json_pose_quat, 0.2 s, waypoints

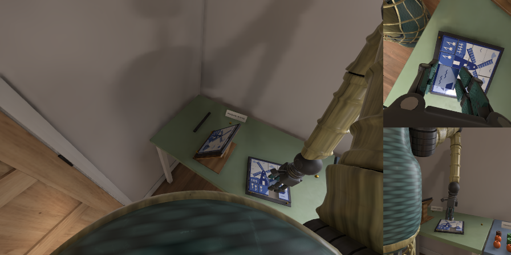R 356 -447 115, 5 11 -99, 90 -45 0, 49. Camera 126 -11 883, 63 -8 -77, -12 -99 0
{"arm": {"position": [0.356, -0.447, 0.115], "rotation": [0.032, -0.849, -0.526, -0.051], "gripper": 0.049}}

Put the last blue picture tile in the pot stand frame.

{"arm": {"position": [0.332, -0.464, 0.083], "rotation": [0.030, -0.841, -0.539, -0.048], "gripper": 0.043}}
